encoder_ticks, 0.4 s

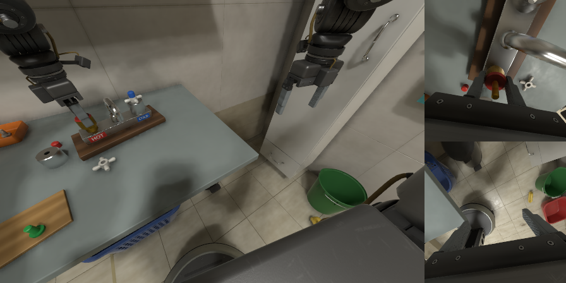R joints -14 141 31 118 -68 46 148, 400 -377 118, 0 0 -100, 0 -100 0, 110. L joints 136 17 -131 83 -71 46 92, 569 231 90, 0 -1 -100, -83 -56 0, 41. Torso joints 465. Base. Head -18 45. Camera 127 -25 343, 67 -22 -71, -31 -95 0
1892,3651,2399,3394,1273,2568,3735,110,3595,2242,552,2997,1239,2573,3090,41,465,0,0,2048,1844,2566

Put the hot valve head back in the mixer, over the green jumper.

1892,3651,2399,3394,1273,2568,3736,110,3587,2248,556,3005,1243,2561,3098,27,465,0,0,2048,1844,2566
